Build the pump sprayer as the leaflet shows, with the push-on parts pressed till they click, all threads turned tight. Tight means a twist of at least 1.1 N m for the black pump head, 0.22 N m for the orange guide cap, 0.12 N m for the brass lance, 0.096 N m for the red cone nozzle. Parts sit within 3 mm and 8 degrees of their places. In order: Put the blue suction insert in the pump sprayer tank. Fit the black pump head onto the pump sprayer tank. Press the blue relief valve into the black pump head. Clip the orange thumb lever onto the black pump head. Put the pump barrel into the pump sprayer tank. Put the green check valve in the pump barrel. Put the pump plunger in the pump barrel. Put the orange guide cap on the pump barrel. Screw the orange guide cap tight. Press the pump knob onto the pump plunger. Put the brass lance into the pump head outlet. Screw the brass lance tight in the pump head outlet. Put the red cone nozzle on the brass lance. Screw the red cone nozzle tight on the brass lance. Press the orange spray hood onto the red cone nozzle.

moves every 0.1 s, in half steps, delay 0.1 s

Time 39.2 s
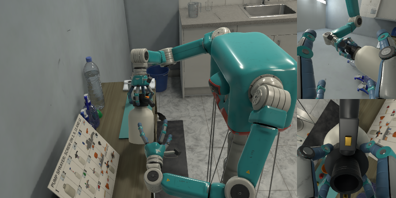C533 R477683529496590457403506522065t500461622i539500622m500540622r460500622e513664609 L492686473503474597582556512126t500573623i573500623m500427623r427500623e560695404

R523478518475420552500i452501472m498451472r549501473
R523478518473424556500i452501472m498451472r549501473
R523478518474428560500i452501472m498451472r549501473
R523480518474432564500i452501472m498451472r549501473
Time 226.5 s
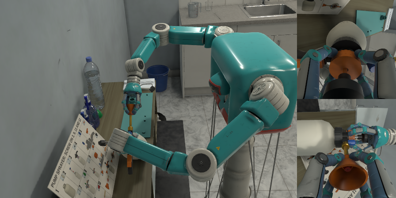C533 R468679504490568427428445458019t500486622i516500622m500519623r483500622e506630606 L463701473502571570430451552044t500527621i530500622m500470623r472500622e529670410

R505490518
R505488511
hold
Li459500473m500541473r541500472
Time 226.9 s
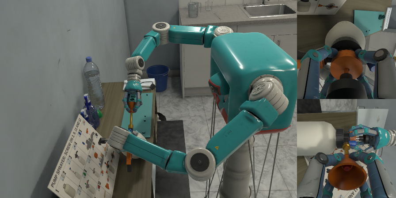C533 R468678507491569428427446457019t500486623i516500622m500518623r483500622e507629609 L463699475503571571431450553044t500528621i529500622m500471622r471500622e528670411

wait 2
R501496502
R502500499t500517490i477500486m500475485r524500486
R502500499t500506497i492500496m500491496r509500496
Rt500499500i501500500m500501500r499500500
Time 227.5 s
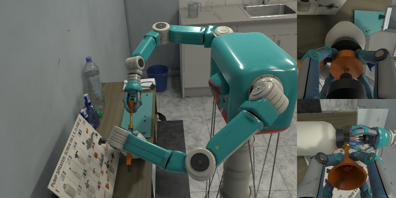C533 R468678507491569428427446457020t500485623i516500622m500518623r482500622e507629609 L463700474503571571431450553044t500528621i529500622m500471622r471500622e528670411

R503496500500498500500t500498500i502500500m500502500r498500500
Rt500497500i503500500m500503500r497500500
Rt500496500i503500500m500503500r497500500
Rt500487500i512500500m500512500r488500500
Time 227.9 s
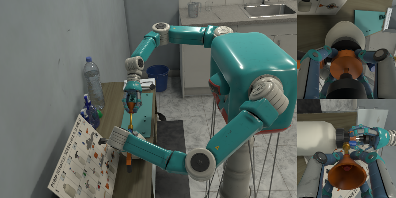C533 R468678507492569428428446457025t500483623i518500623m500521624r480500623e507630609 L463700474503571570431450553044t500528621i529500622m500471622r471500622e529670411

Rt500480500i519500500m500518499r481500500
Rt500480500i520500500m500518499r481500500
Rr487500500
Rm500506500r494500500 Lt500471484i459501474m499541474r541501472
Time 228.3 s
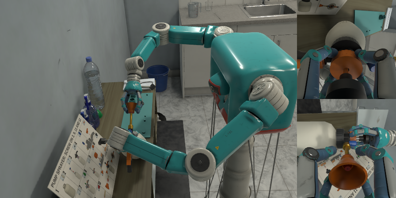C533 R468678507492569428428446457058t500464623i534500623m500536623r464500623e507630609 L463700474503571571431450553044t500528621i529500622m500471622r471500622e529670411

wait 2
Li459501474m499541474r541501472
Li459501474m499541474r541501472
Li459501474m499541474r541501472
R502494503 Li459501474m499541474r541501472
R504480517 Li459501474m499541474r541501472
R509466533 Li459501474m498541474r541501472
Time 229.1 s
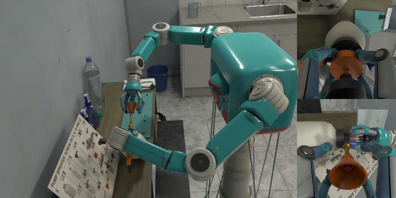C533 R468678507492569428428446457070t500459623i541500623m500542623r459500623e507630609 L463700474503571571431450553044t500528621i529500622m500471622r471500622e529670411

R509456545 Li459501474m498541474r541501472
R510452549 Li459502474m498541474r541501472
R510454552e523476547 Li459502474m498541474r541502471
R510460556e526476548 L501492502500500500500i459502474m498541474r541502471
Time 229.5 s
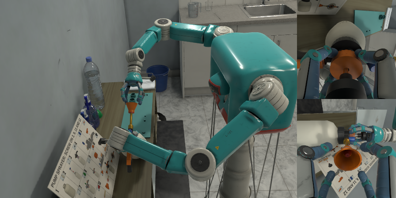C533 R469670516492569428428446457070t500459623i541500623m500542623r459500623e510626617 L463700474503571571431450553044t500528621i529500622m500471622r471500622e529670411

R515466567 L503484515493500500500i459502474m498541474r541502471
R519472579500500500500 L506474533484500501500i459502474m498541474r541502471
R522476590 L507466544478500503500t500470483i459502474m498541474r541502471
R524482593 L507468549475500503500i459502474m498541474r541502471
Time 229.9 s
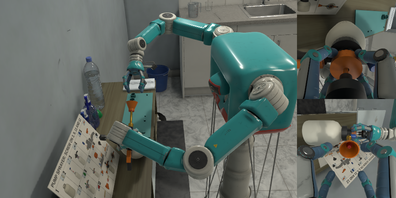C533 R471664528492569428428446457070t500459623i541500623m500542623r459500623e517622629 L463698476503574567431453555044t500528621i529500622m500471622r471500622e526667412

R524486593e558496565 L507472551474500501500i459502474m498541474r541502471
R524486590e561490560 L505474553474500501500i459502474m498541474r541502471
R520486581 L505478555472500502500i459502474m498541474r541502471
R516488562 L506482557472500502500i459502474m498541474r541502471
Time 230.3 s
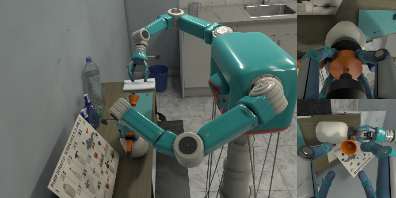C533 R476660550491569428428446457070t500459623i541500623m500542623r459500623e530621643 L464693488502587550432465564044t500528621i529500622m500471622r471500622e520659420

R510494535 L506486557472500502500i459502474m498541474r541502471
L505490555472500502500i459502474m498541474r541502471
L505492555474500501500i459502474m498541474r541502471
L506494557474500501500i459502475m498541474r541502471
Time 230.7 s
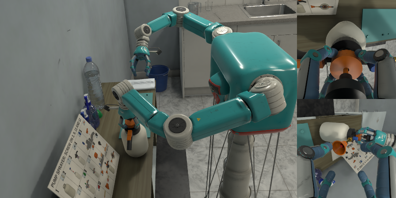C533 R478659559492568428428446457070t500459623i541500623m500542623r459500623e535621648 L464691499501595532432477570044t500528621i529500622m500471622r471500622e513651434

L507498559472500502500i460502475m498541475r541502471
L507502556472500502500i460502475m498541475r541502471
L507504549477500502500i459502475m498541475r541502471
L505508538482500503500i460502475m497541475r541502471
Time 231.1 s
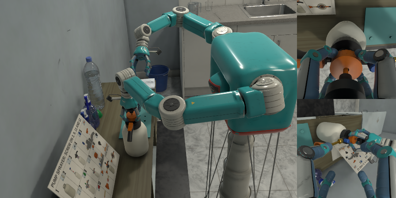C533 R478659559492569428428446457070t500459623i541500623m500542623r459500623e535621648 L464691511501599512432492573044t500528621i529500622m500471622r471500622e511645453

L502506520490500502500i460502475m497541475r541502471
L503502508i460502475m497541475r541502471
L503498500i460502475m497541475r541502471
Li460502475m497541475r541502471
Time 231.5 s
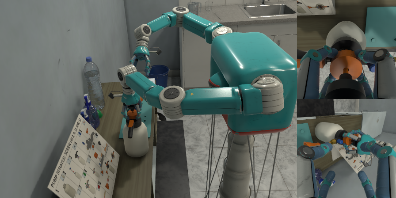C533 R478659559492569428428446457070t500459623i541500623m500542623r459500623e535621648 L465694517500600500432500573044t500528621i529500622m500470622r472500622e512643463

Li460502475m497541475r541502471
Li460502475m497541475r542502470
Li460503475m497541475r542502470
Li460503475m497541475r542502470
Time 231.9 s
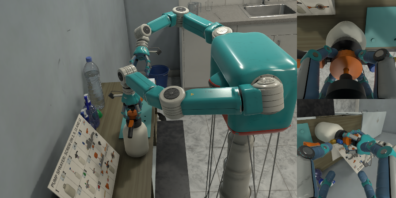C533 R478659559492569428428446457070t500459623i541500623m500542623r459500623e535621648 L465694517500600501432500573044t500528621i529500622m500471622r472500622e512643463

L503500500t500474486i464502480m498536480r537502476
L503498500t500488495i483501494m499517494r518501493
L503496500500498500500t500501500i500500501m500500501r500500501
Lt500502500i502500500m500498500r499500500
L503496500t500502500i502500500m500497500r498500500
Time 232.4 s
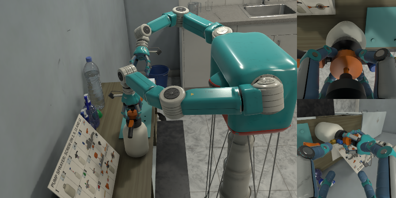C533 R478659559492569428428446457070t500459623i541500623m500542623r459500623e535621648 L465693517500600500431500573047t500530622i531500623m500469623r470500623e512643463

Lt500503500i503500500m500497500r497500500
L503494500t500511501i511500500m500489500r488500500
L502476499t500512501i512500500m500490500
L502452499t500508501
L503432500i504500500r496500500
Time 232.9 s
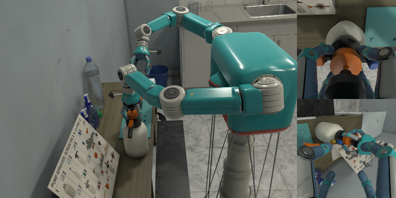C533 R478659559492569428428446457070t500459623i541500623m500542623r459500623e535621648 L465692517500600501431500573065t500540623i539500623m500461623r462500623e512642463

L503422500
L502418496i499500500e497462507
L504420492498500501500
L511436478501500509500
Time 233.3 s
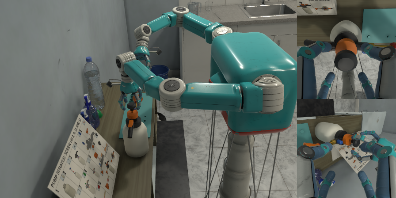C533 R478659559492569428428446457070t500459623i541500623m500542623r459500623e535621648 L465678517500600501431499573071t500542623i543500623m500458623r458500623e512634463

L520454459507500520500
L528476439511500526500
L534492430513500532500
L538504425512500535500
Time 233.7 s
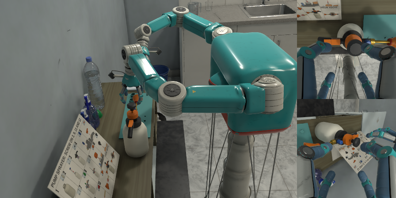C533 R478659559492568428428446457070t500459623i541500623m500542623r459500623e535621648 L468666509487599505432488573071t500542623i543500623m500458623r458500623e510632447

L543506421514502537500e526540377
L541506422514502534500
L536504433512500528500
L527502454507500520500
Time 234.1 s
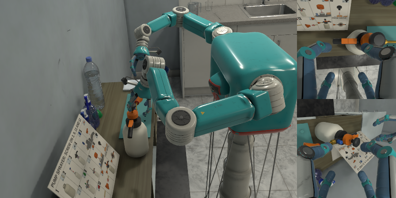C533 R478659559492568428428446457070t500459623i541500623m500542623r459500623e535621648 L476668493461591514439463570071t500542623i543500623m500458623r458500623e515640420

L513500481
L505498497501502502500
hold
L503498500500500500500
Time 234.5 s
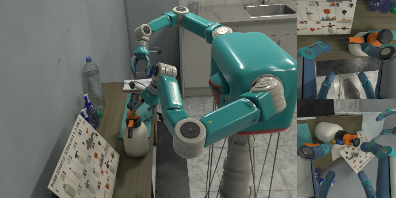C533 R478659559492569428428446457070t500459623i541500623m500542623r459500623e535621648 L479668487453587516443456569071t500542623i543500623m500458623r458500623e520642411

hold
hold
hold
hold
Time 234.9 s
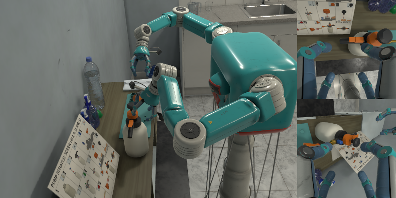C533 R478659559492569428428446457070t500459623i541500623m500542623r459500623e535621648 L479668487453587517443456569071t500542623i543500623m500458623r458500623e520642411

hold
hold
hold
hold
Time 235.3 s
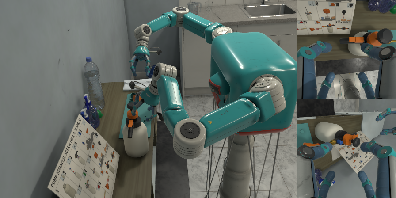C533 R478659559492569428428446457070t500459623i541500623m500542623r459500623e535621648 L479668487453587517443456569071t500542623i543500623m500458623r458500623e520642411

hold
hold
hold
hold
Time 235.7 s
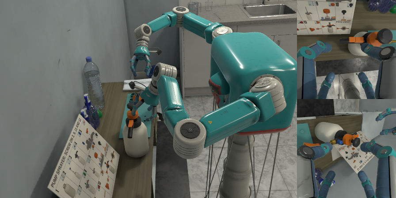C533 R478659559492569428428446457070t500459623i541500623m500542623r459500623e535621648 L479668487453587517443456569071t500542623i543500623m500458623r458500623e520642411

done
